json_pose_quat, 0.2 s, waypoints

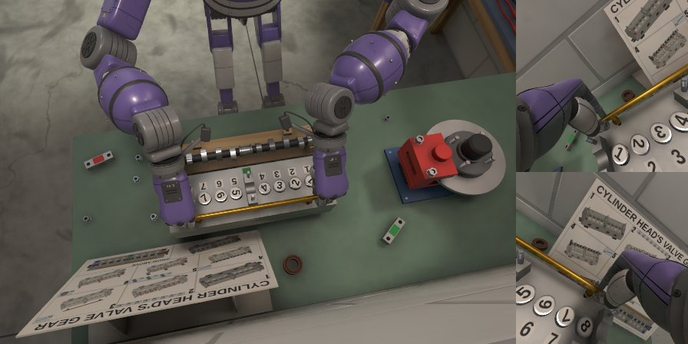R 645 -240 141, 7 0 -100, 100 0 7, 0, tips 15 37 124, 16 59 125, 7 45 62, -10 43 56. L 645 43 141, 7 0 -100, -100 0 -7, 0, tips 15 -37 124, 16 -59 125, 7 -44 63, -10 -42 56. Base. Camera 842 -148 868, -35 9 -93, 18 98 3
{"right": {"position": [0.645, -0.240, 0.141], "rotation": [0.026, 0.707, 0.706, 0.024], "gripper": 0.000, "thumb": [0.015, 0.037, 0.124], "index": [0.016, 0.059, 0.125], "middle": [0.007, 0.045, 0.062], "ring": [-0.010, 0.043, 0.056]}, "left": {"position": [0.645, 0.043, 0.141], "rotation": [0.024, -0.706, 0.708, -0.025], "gripper": 0.000, "thumb": [0.015, -0.037, 0.124], "index": [0.016, -0.059, 0.125], "middle": [0.007, -0.044, 0.063], "ring": [-0.010, -0.042, 0.056]}, "base": [0.000, 0.000, 0.000]}

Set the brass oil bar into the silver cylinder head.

{"right": {"position": [0.644, -0.239, 0.136], "rotation": [0.025, 0.706, 0.707, 0.028], "thumb": [0.017, 0.053, 0.118], "index": [0.018, 0.043, 0.119], "middle": [0.006, 0.045, 0.062], "ring": [-0.010, 0.041, 0.057]}, "left": {"position": [0.645, 0.043, 0.137], "rotation": [0.028, -0.704, 0.709, -0.026], "thumb": [0.017, -0.053, 0.118], "index": [0.018, -0.043, 0.119], "ring": [-0.010, -0.042, 0.057]}}
